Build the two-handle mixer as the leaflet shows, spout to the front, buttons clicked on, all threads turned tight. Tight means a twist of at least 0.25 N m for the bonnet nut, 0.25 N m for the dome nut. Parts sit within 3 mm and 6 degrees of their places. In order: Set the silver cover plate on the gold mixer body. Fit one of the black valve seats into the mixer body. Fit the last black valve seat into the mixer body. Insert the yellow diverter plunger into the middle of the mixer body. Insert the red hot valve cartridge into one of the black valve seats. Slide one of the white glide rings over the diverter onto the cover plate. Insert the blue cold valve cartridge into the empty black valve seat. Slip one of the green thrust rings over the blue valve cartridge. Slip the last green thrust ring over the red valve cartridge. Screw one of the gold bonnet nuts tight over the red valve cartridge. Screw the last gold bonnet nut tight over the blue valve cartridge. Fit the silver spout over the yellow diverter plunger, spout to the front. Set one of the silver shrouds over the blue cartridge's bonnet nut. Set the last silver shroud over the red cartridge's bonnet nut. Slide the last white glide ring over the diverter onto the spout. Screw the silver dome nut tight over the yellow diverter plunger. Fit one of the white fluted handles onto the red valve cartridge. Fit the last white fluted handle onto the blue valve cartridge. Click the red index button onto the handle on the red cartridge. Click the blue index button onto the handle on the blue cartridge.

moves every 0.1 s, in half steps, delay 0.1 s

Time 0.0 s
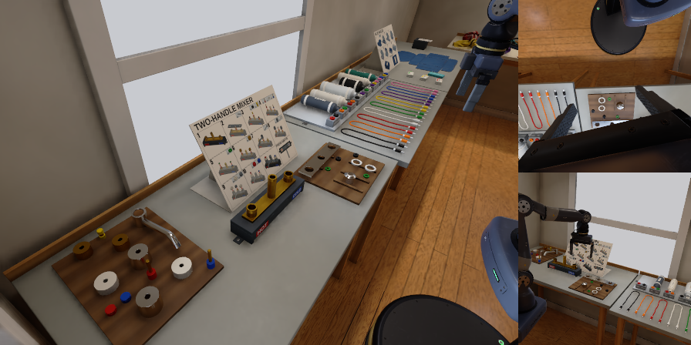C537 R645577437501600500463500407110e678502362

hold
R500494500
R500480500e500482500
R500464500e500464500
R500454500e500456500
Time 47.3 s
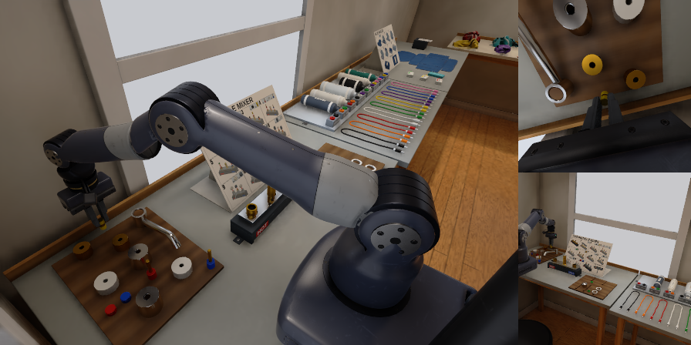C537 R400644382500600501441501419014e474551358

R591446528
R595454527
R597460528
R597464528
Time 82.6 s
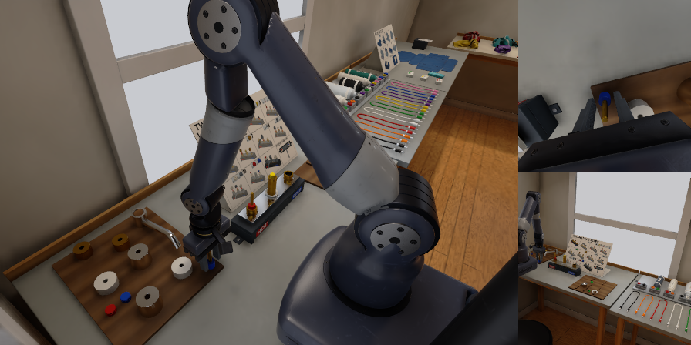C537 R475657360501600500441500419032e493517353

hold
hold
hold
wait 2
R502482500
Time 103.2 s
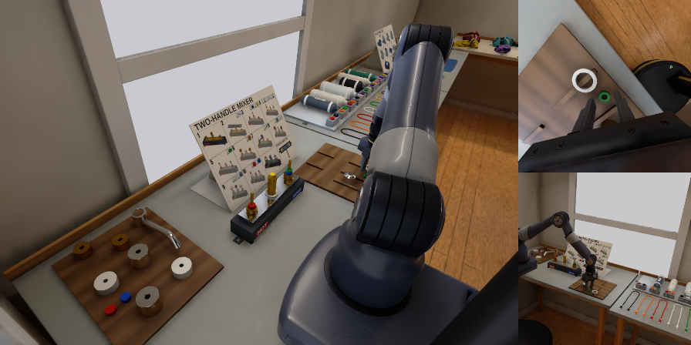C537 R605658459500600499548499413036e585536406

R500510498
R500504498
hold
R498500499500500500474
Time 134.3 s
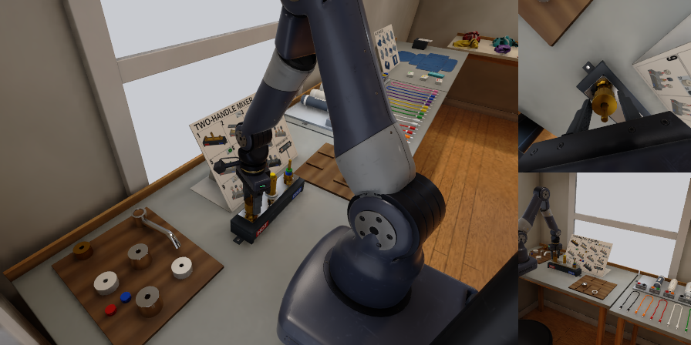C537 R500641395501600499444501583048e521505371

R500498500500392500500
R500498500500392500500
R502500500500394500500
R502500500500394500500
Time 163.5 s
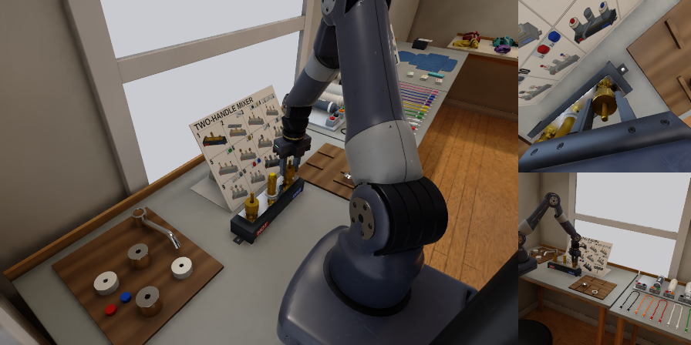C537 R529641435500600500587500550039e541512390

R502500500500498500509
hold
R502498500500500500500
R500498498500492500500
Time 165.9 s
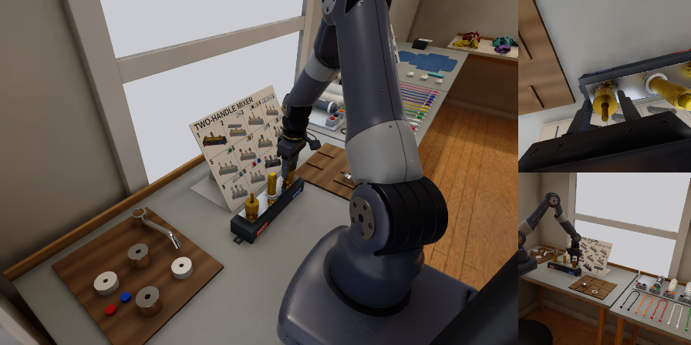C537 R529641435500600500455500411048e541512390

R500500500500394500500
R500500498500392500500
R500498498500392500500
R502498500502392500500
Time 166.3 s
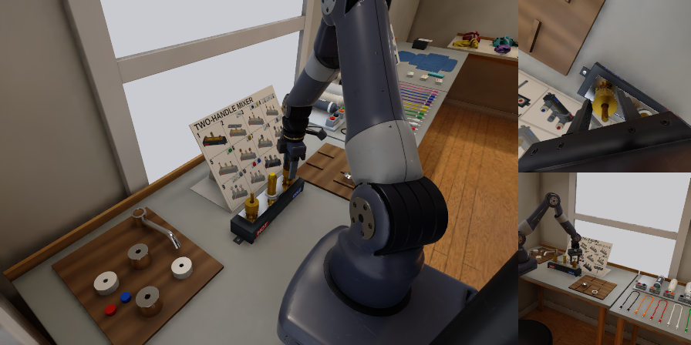C537 R529641435500600499534499406048e541512391

R502498500502394500500
R500500498500392500500
R500500498500392500500
R500500500500400500500
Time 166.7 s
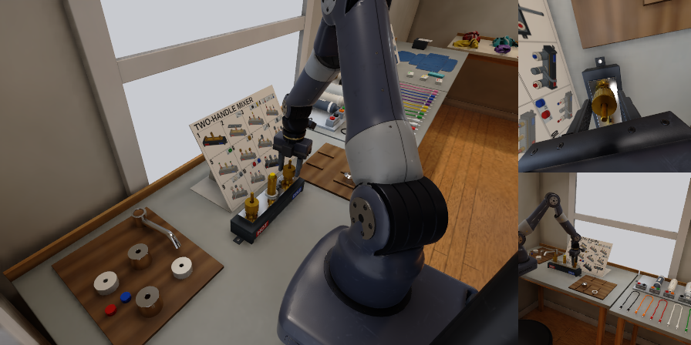C537 R529641435500600500592500461048e541512390

R502498500500438500500
hold
hold
R500500498500500500481
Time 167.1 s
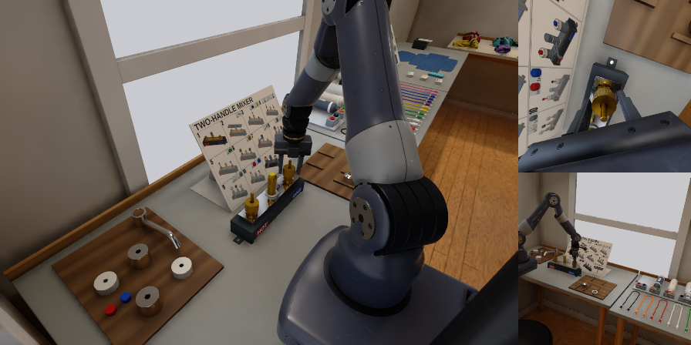C537 R530641435500600500600500498048e541512390

hold
hold
hold
R502498500500508500500
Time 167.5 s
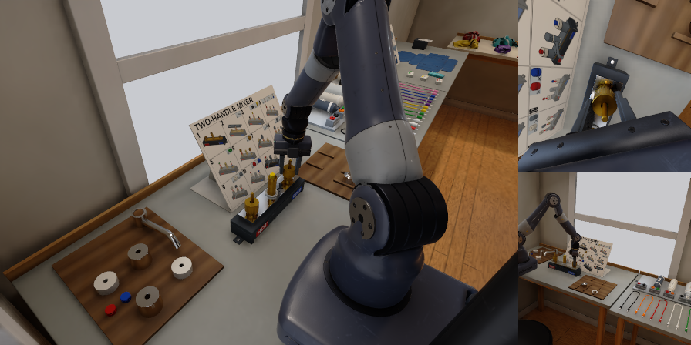C537 R529641435500600500600500498039e541512391

R502498500500546500500
R502498500500586500500
R502498500500604500500
R502498500500608500500
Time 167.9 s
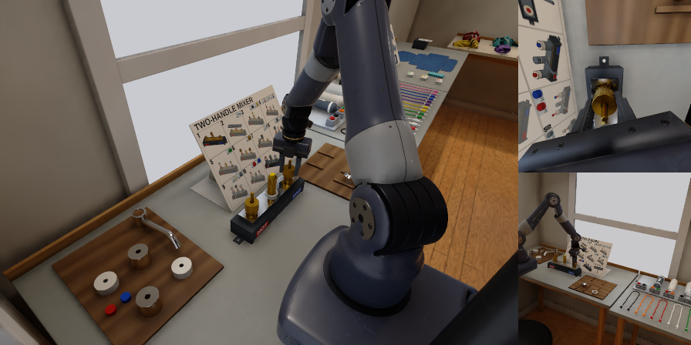C537 R529641435500600500590500456039e541512391

R502498500500608500500
R502498500500608500500
R502500500500608500500
R502500500500608500500
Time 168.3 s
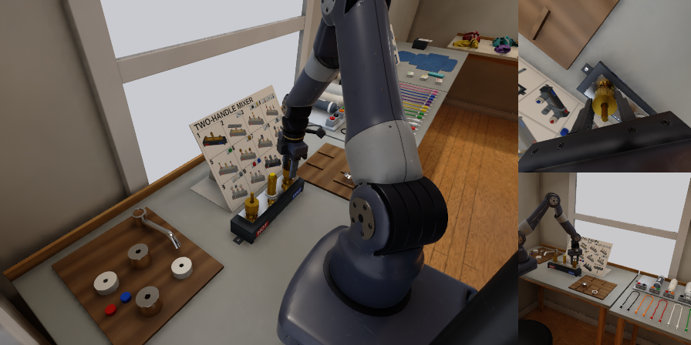C537 R529641435500600500529500404039e541512391

R502498500500608500500
R502498500500606500500
R502500500500608500500
R502500500500608500500
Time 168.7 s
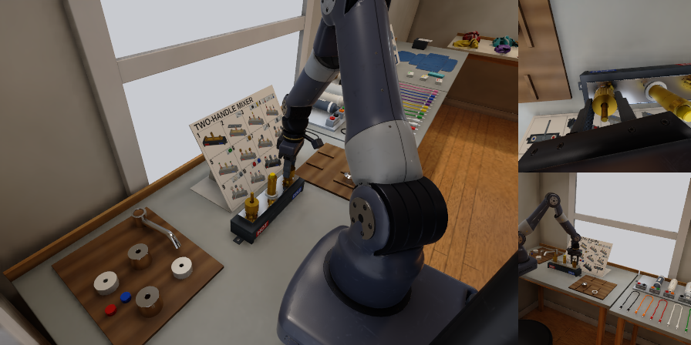C537 R529641435500600500450500413039e541512391

R502500500500608500500
R502500500500608500500
R502500500500608500500
R502500500500608500500
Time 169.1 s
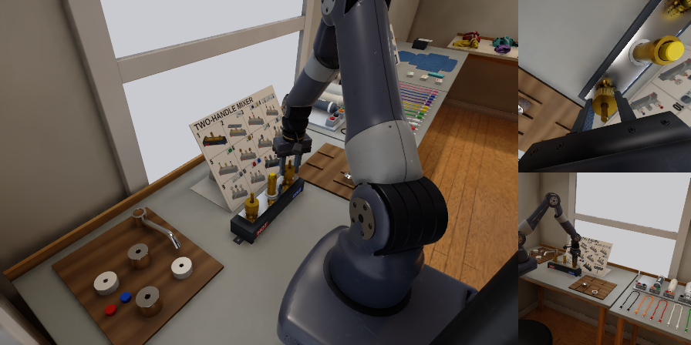C537 R529641435500600500403500477039e541512391

R502500500500608500500
R502500500500606500500
R502500500500608500500
R502500500500608500500
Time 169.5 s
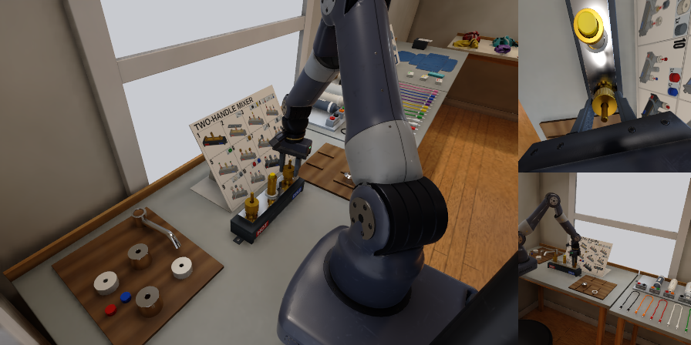C537 R529641435500600500417501555039e541512391

R502500500500606500500
R502500500500608500500
R502500500500608500500
R502500500500608500500
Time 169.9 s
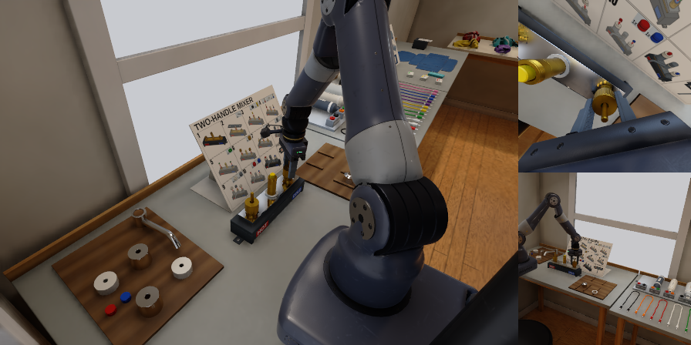C537 R529641435500600500483500599039e541512391

R502500500500608500500
R502500500500608500500
R502500500500608500500
R502500500500600500500
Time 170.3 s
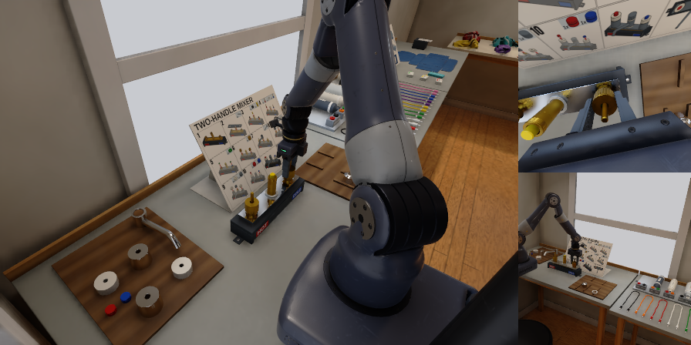C537 R529641435500600500561500579039e541512391

R502498500500562500500
hold
R502498500500504500500
hold
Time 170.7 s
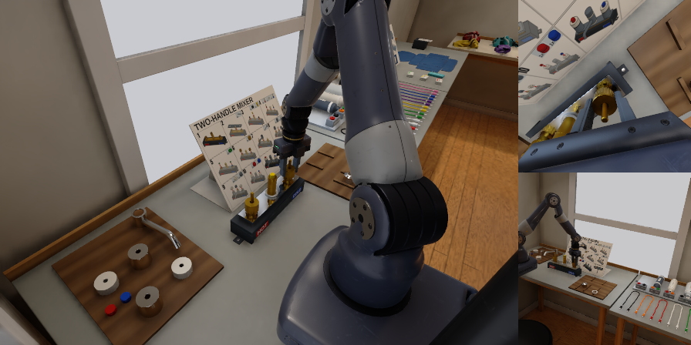C537 R529641435500600500586500551039e541512391

hold
R502498500500498500510
R502498500500498500509
hold
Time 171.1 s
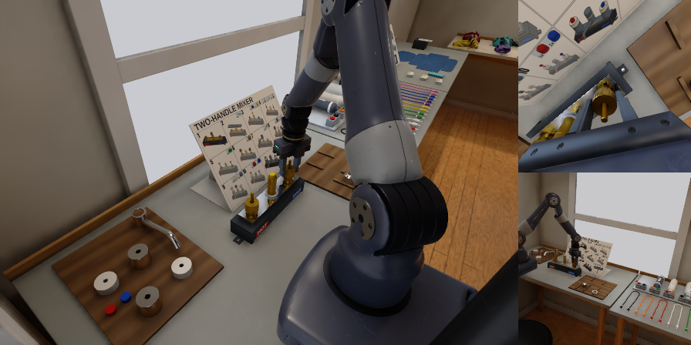C537 R529641435500600500586500551046e541512391

hold
R500500500500492500500
R500500500500454500500
R501500498500414500500
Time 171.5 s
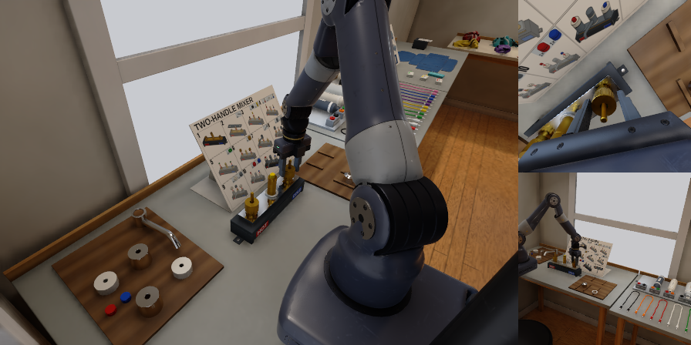C537 R529641436500600500582500557048e541512391

R501498498500396500500
R500498498500392500500
R500500500500392500500
R500500500500394500500
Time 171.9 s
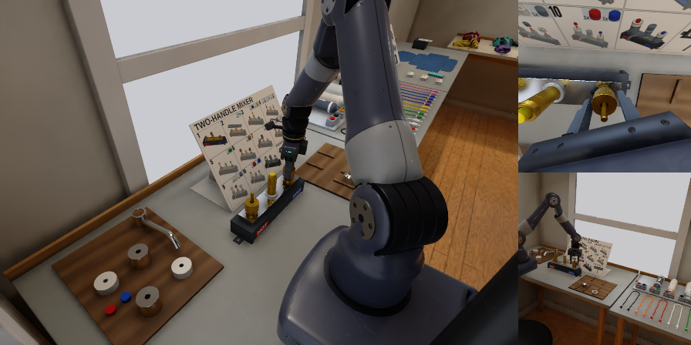C537 R529641435501600500518500598048e541512391

R502498500500394502500
R501498498500394502500
R501500498500392500500
R500500498500392500500
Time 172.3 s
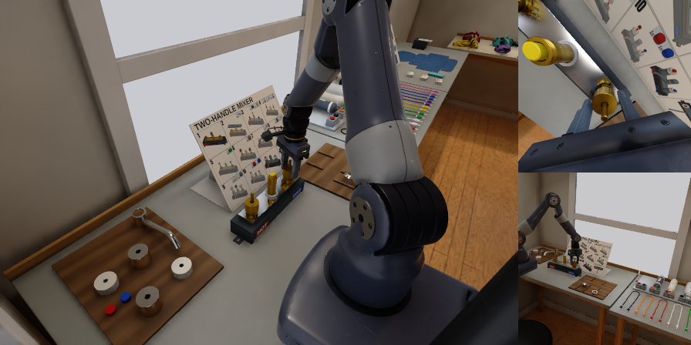C537 R530641435500600500441500581048e541512391

R500500500500392500500
R500498500502394500500
R500498500502392500500
R501498498500392500500
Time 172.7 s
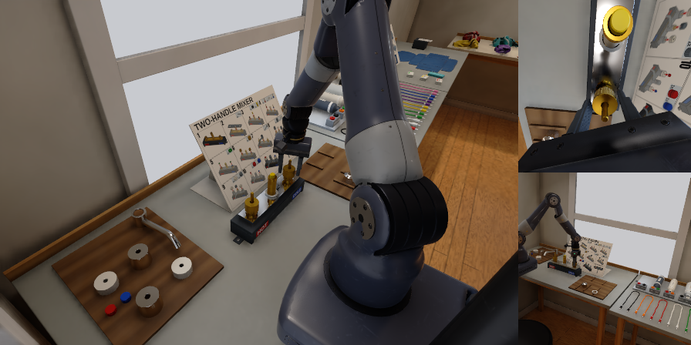C537 R529641436500600500401500512048e541512391

R501500498500394500500
R500500500500392500500
R500500500500392498500
R500498498500394500500
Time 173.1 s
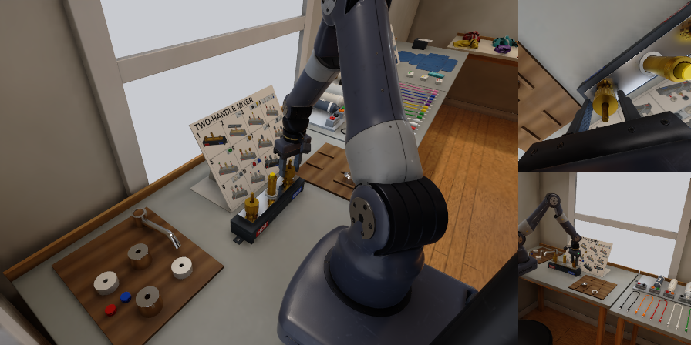C537 R529641436500600500424500436048e541512391

R500498498500394500500
R502500500502392500500
R502500500500392500500
R501498498500392500500
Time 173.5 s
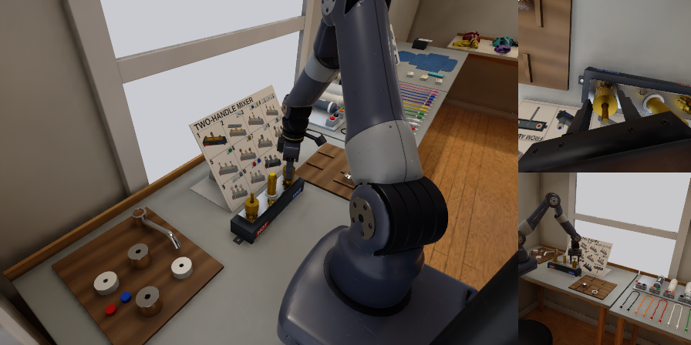C537 R529641435500600500495500400048e541512391

R500498498500392500500
R500500500500394500500
R500500500500394500500
R502498500502392500500
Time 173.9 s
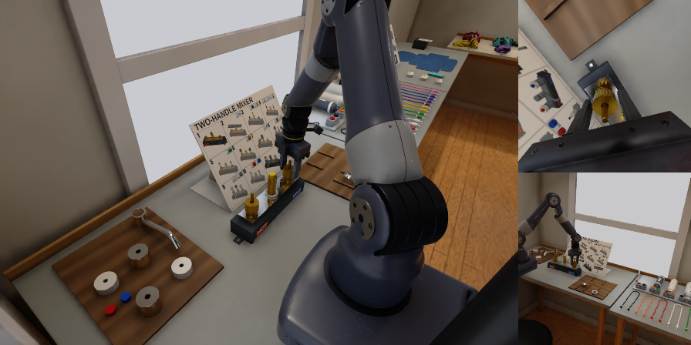C537 R529641436500600499569499427048e541512391

R501498498502392500500
R500500498500400500500
R500500500500436500500
hold
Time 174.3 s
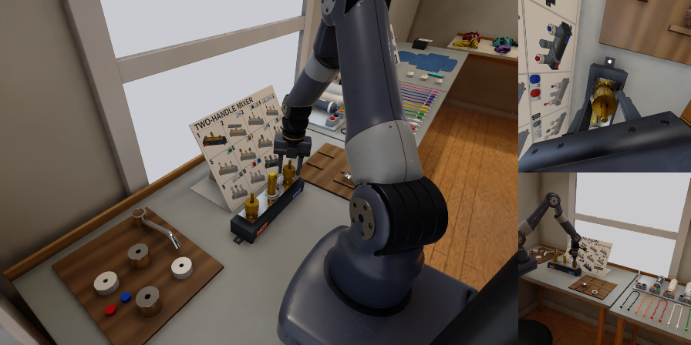C537 R529641435500600500600500494048e541512391

hold
R501498498500500500481
hold
hold
